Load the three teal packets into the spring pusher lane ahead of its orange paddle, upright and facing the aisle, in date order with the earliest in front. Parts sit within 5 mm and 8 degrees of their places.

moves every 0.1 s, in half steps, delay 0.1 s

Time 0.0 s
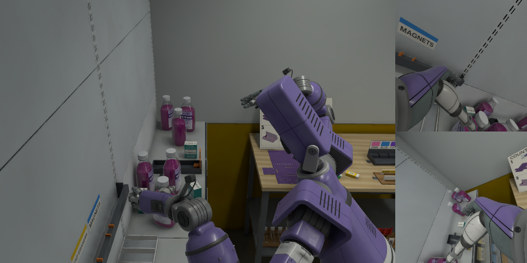C528 R552638567408531475486534593096t515488623i521606624m504606625r487607622e642666588 L466658450491539592600501509096t515512623i521394624m504394625r487393622e530694368

hold
L509496496
L522488491
L545476482
L570462470
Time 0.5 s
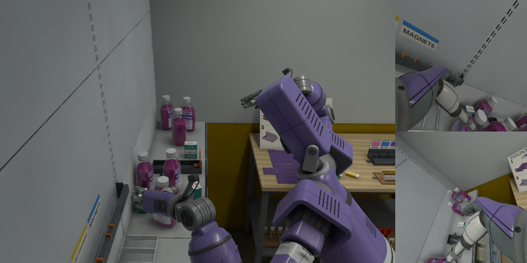C528 R552638567408531475486534593096t515488623i521606624m504606625r487607622e642666588 L469657448491539592600501510096t515512623i521394624m504394625r487393622e531694367

L581456465
L576460469
L558470478
L539480485
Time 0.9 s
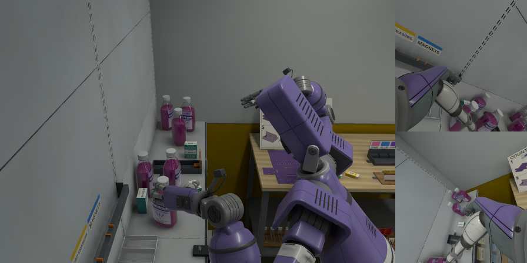C528 R552637567408531475486534593096t515488623i521606624m504606625r487607622e642666588 L485648442490539592599501510096t515512623i521394624m504394625r487393622e535694365

L520488490
L507496496
hold
hold
hold
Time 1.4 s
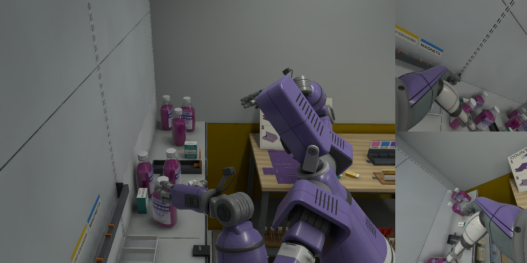C528 R552638567408531475486534593096t515488623i521606624m504606625r487607622e642666588 L489646440491539592600501510096t515512623i521394624m504394625r487393622e535694364

R502492499 L502490499
R504474498501500502500e505478497 L504474498501500502500e506474495
R505458497e509460496 L504456498e512456492
R504448498501500502500e513448494 L502448499e514444493
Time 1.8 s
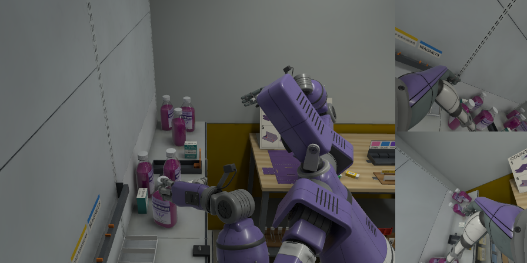C528 R553633567408530475486533593096t515488623i521606624m504606625r487607622e643664588 L490642440491538592600502509096t515512623i521394624m504394625r487393622e535691363

R500458500e513450494 L500458500e515450495
R496472502499500498500e507462496 L496474502e514464497
R493494504 L495494503499500498500e510482497
R495504503499500498500 L495506503
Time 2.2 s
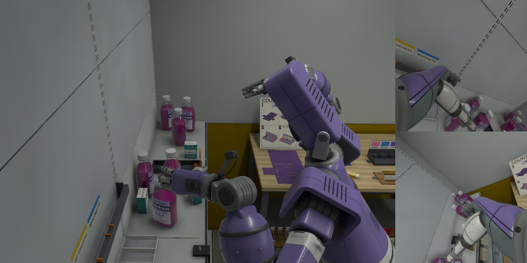C528 R553625567408530475486534593096t515488623i521606624m504606625r487607622e645654587 L489634440491539592600502509096t515512623i521394624m504394625r487393622e538680362

hold
hold
R502498499
hold
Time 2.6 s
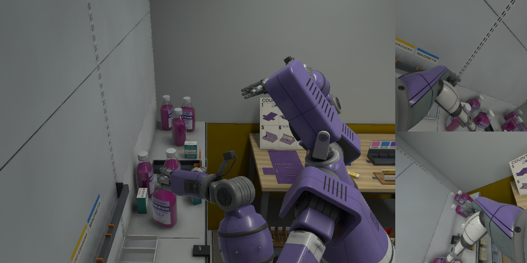C528 R552626567408531475486534593096t515488623i521606624m504606625r487607622e645653587 L489635440491539592600501509096t515512623i521394624m504394625r487393622e539680362

B500503503
B501510508
L498500496 B502518514
B502525519
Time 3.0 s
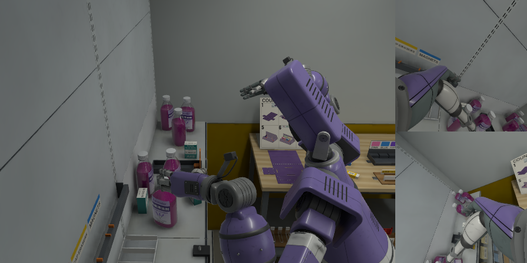C528 R550627564408531474485534593096t515488623i521606624m504606625r487607622e643653586 L489634437489539591599501511096t515512623i521394624m504394625r487393622e539680360

B502529523
B503532526
B503532526
B502532525
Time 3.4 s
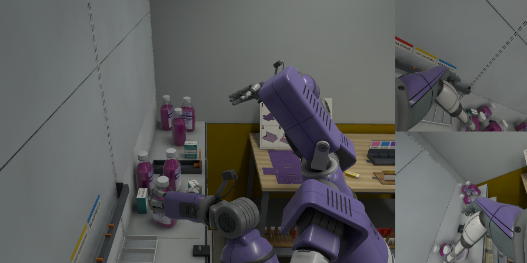C528 R537626548411531467478534592096t515488623i521606624m504606625r487607622e630653577 L485635416483539591598501518096t515512623i521394624m504394625r487393622e541680345

B502528522
B502523519
B501516513
B501509507
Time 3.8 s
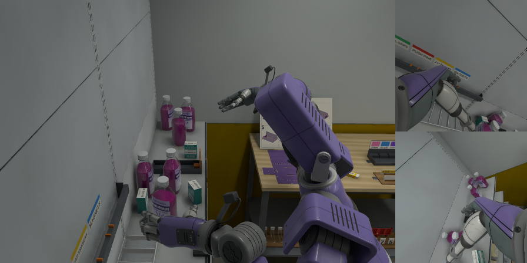C528 R526626532413531462473534590096t515488623i521606624m504606625r487607622e617653567 L482635397478539589597501524096t515512623i521394624m504394625r487393622e543680329

hold
hold
hold
hold
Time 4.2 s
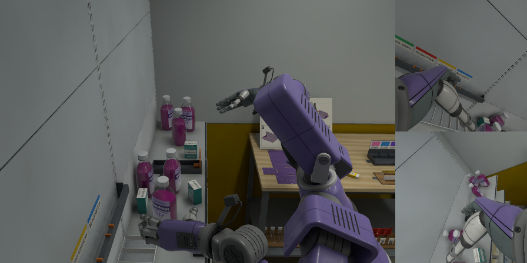C528 R525626531413531461472534590096t515488623i521606624m504606625r487607622e614653565 L482635396477539589597501525096t515512623i521394624m504394625r487393622e544680326

hold
hold
R499502498498498501500
R498504492494496500500
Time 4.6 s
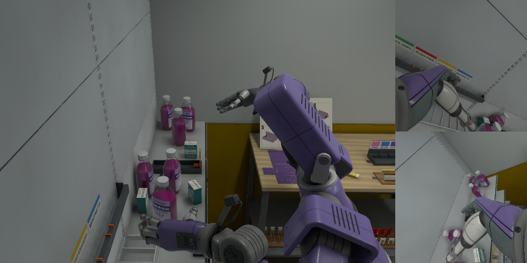C528 R525626531413531461472534590096t515488623i521606624m504606625r487607622e614653565 L482635396477539589597501525096t515512623i521394624m504394625r487393622e544680326

R495506483489492497500
R491508471482486497500
R490510461476482497500
R490510453469478495500
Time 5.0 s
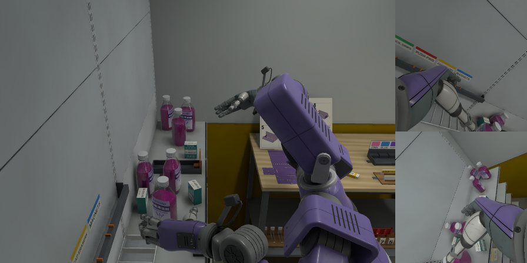C528 R524628526417527451466544583096t515488623i521606624m504606625r487607622e614654565 L482635396477539589597501525096t515512623i521394624m504394625r487393622e544680326

R491508444463474495500e490508503 Le500498500
R494502435454470493500e484514503
R497494430445468492500e482514503 Le500500500
R500486427438468490500e481512506
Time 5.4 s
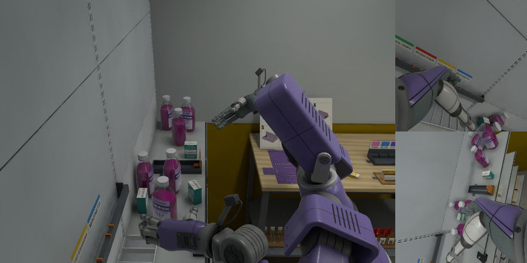C528 R523628512430513430454567558096t515488623i521606624m504606625r487607622e612655565 L482634396477539589597501525096t515512623i521394624m504394625r487393622e544680326

R504476425431466488500e483512505
R507460429424466484500e481508506
R506448439416468480500e478510503
R504434453413472475500e476508505
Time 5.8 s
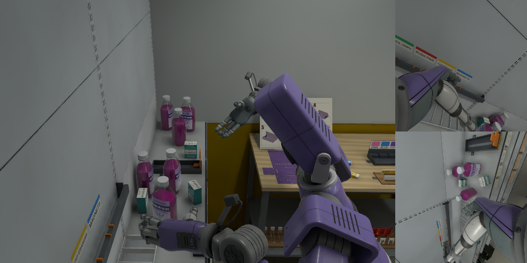C528 R525621496448478418455589505096t515488623i521606624m504606625r487607622e609657566 L482635396477539589597501525096t515512623i521394624m504394625r487393622e544680326

R498424467405474469500e478504503
R488422487403476465500e478504503
R473420508399478458500e478500503
R456428528401482451500e473498502
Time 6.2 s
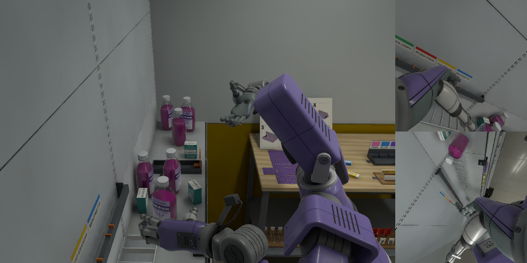C528 R523603492451438439481576437096t515488623i521606624m504606625r487607622e604658566 L482635396477539589597501525096t515512623i521394624m504394625r487393622e544680326

R443436545401488449500e473496500
R437442561406498454500e484492501
R448442581418516467500e498488501
R470440599433534481500e513486500
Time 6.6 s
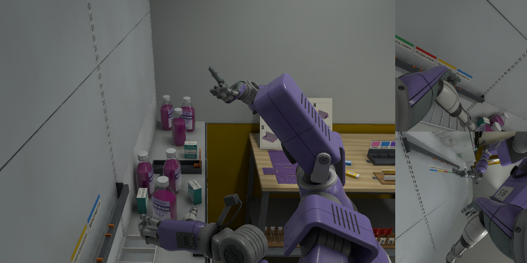C528 R511589504429431485503518402096t515488623i521606624m504606625r487607622e599657566 L482635396477539589597501525096t515512623i521394624m504394625r487393622e544680326

R496446608451550490500e529486499
R510458608464556490500e531488499
R503486591471550480500
R477520568468534464500
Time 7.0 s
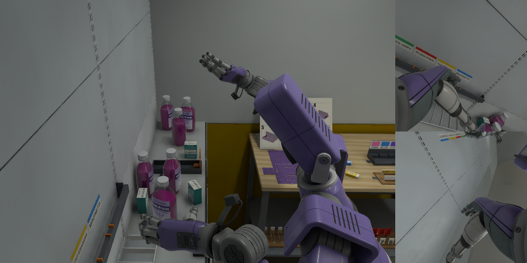C528 R509580528426441534469485406096t515488623i521606624m504606625r487607622e603654566 L483635396477539589597501525096t515512623i521394624m504394625r487393622e544680326

R443556532461516449500
R413592496457502434500
R409616463458494425500e420472493
R422630445463492419500e427464487 Le500500500
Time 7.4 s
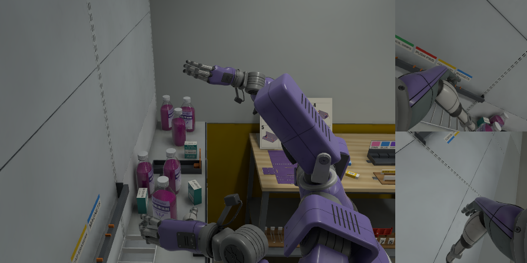C528 R495596534415488552452477416096t515488623i521606624m504606625r487607622e596651566 L482635396477539589597501525096t515512623i521394624m504394625r487393622e544680326

R452626439469492422500e437464486
R477620440479494425500e443468484
R499604444486496429500e452464481 Le500500500
R511596453492498433500e459470481
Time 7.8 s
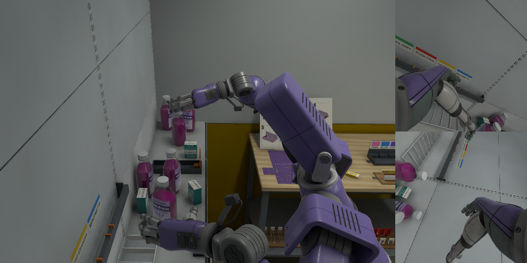C528 R486625521423544545445490417096t515488623i521606624m504606625r487607622e582644563 L482634396477539589597501525096t515512623i521394624m504394625r487393622e544680327

R521580460496500440500e465470482
R528558468500500452500e473468481
R528546475502500460500e479476486
R526536482502500466500e481482487
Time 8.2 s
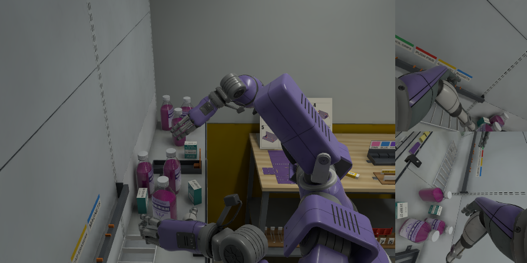C528 R492642513447573544445511417096t515488623i521606624m504606625r487607622e574637559 L482635396477539589597501525096t515512623i521394624m504394625r487393622e544680326

R519522488503500476500e487488491
R513516494502500485500e492496496
Re499494498
R502504499499500496500
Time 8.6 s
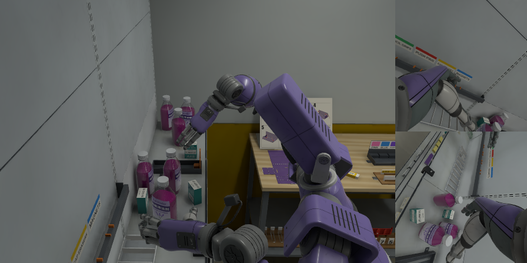C528 R496647510459579545448521417096t515488623i521606624m504606625r487607622e571635557 L482635396477539589597501525096t515512623i521394624m504394625r487393622e544680326

hold
R499500498500500500500
hold
hold
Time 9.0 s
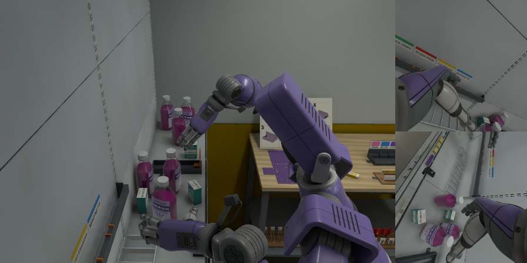C528 R496647510460580545448521417096t515488623i521606624m504606625r487607622e571634557 L482635396477539589597501525096t515512623i521394624m504394625r487393622e544680327

Ri501500500r500492501
Ri502500500m501500500r500462496
Rm502500500r502437471
Ri502500500r502446450
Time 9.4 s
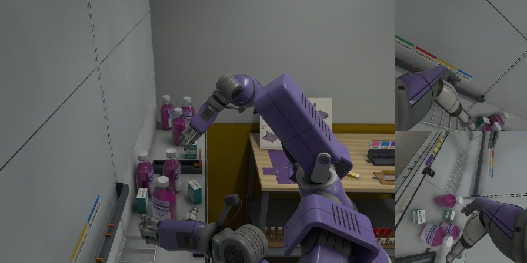C528 R496647510460580545448521417096t515488623i522605624m504606625r487582621e571634557 L482635396477539589597501525096t515512623i521394624m504394625r487393622e544680327

Rr503471453
Rr501495472
hold
Rr500501495
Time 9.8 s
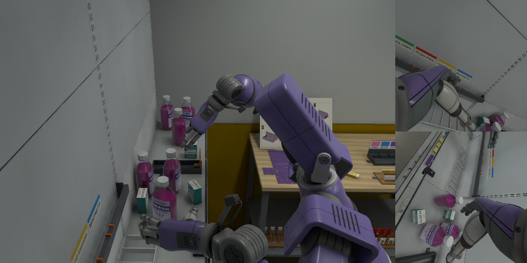C528 R496647510460580545448521417096t515488623i524605624m506606625r490540569e571634557 L482635396477539589597501525096t515512623i521394624m504394625r487393622e544680327

R491502499499498498500t500505501i500491501m500494500
R474506496499494496500t500511501i500486501m500489500
R448514489498488492500t500511501i500486500m500488500
R423522480495482489500t500508500i500496500m500489500
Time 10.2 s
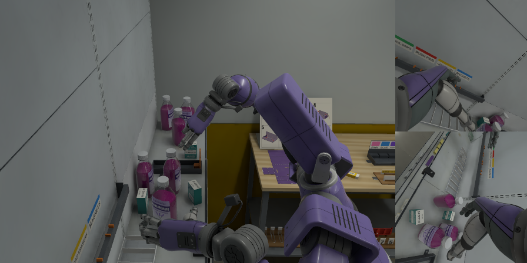C528 R493648509460581543451521415086t515495624i524594626m506599625r490541566e569634556 L483635396477539589597501525096t515512623i521394624m504394625r487393622e544680327

R404530475494478487500t500505500i500498500m500495500
R399536473496476487500t500502500i500499500m501500500
R401542472496476487500t500509501i500494500m500498500r500500499
R407548470496476487500t500502500i500499500m500498500r500499500e424514436
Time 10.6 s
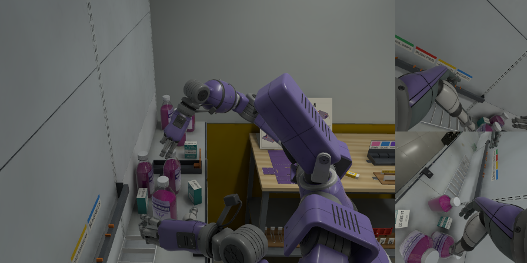C528 R472655504463586534468522408074t515502624i524590625m506592625r490541566e554636548 L482635396477539589597501525096t515512623i521394624m504394625r487393622e544680327

R416554472498476488500t500508500i500497500m500495500r500500499e428512430
R423562474498476488500t500498500i500502500m500499500r500500501
R439560479499480490500t500498500
R452570486500484492500
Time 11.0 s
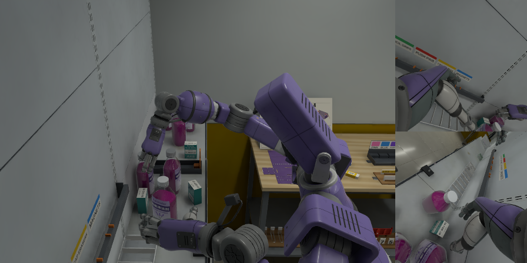C528 R455667497467591525488522403067t515506625i524588625m506589625r490540566e538639533 L482635396477539589597501525096t515512623i521394624m504394625r487393622e544680327

R464562492501488496500
R477560499501492497500
R486558502501494497500
R491554505
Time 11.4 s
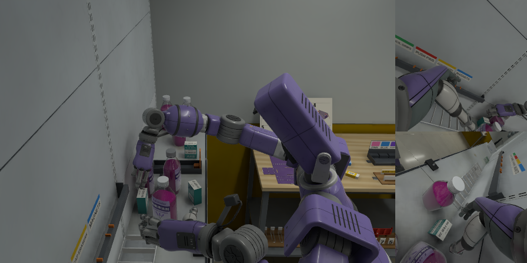C528 R448681496469592523497523403070t515504625i524589625m506589625r490540566e530646523 L482635396477539589597501525096t515512623i521394624m504394625r487393622e544680327

R495546504500498500500
R499538504
R501524502
hold
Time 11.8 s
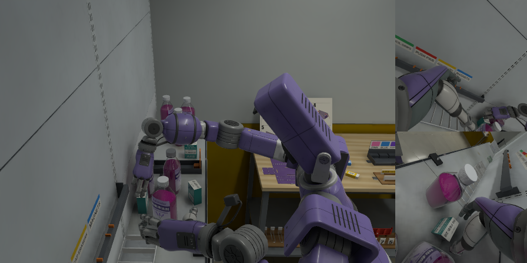C528 R448690497469592522498523403070t515504625i524589625m506589625r490540566e529652523 L482635396477539589597501525096t515512623i521394624m504394625r487393622e544680327

hold
hold
R500510500
R501522502e502504508
R501536502
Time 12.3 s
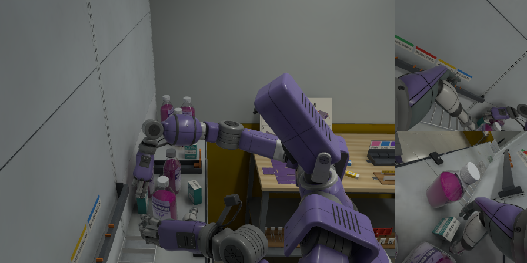C528 R447691497469592522498523403070t515504625i524589625m506589625r490540566e530653523 L482635396477539589597501525096t515512623i521394624m504394625r487393622e544680327

R498544501
R498546501
R498542501
R498530501
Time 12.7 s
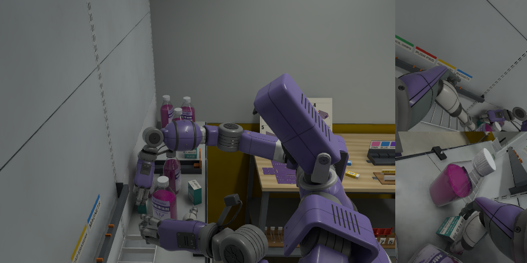C528 R447700497469592522498523403070t515504625i524589625m506589625r490540566e530657525 L482635396477539589597501525096t515512623i521394624m504394625r487393622e544680326

R500520500
R500510500
hold
R500500500
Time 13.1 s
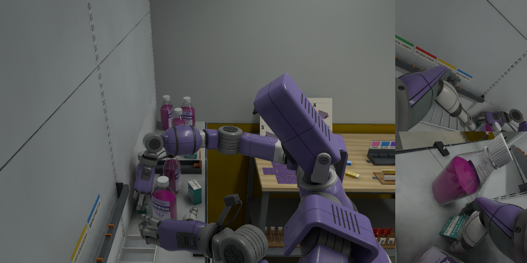C528 R447705497469592522498523403070t515504625i524589625m506589625r490540566e530659525 L482635396477539589597501525096t515512623i521394624m504394625r487393622e544680326

hold
Rt500502500i500497500m500497500
Rt500507500i500492500m500492500
Rt500511500i500488500m500488500
Rt500511500i500490500m500490500
Rt500498500i500501500m500499500
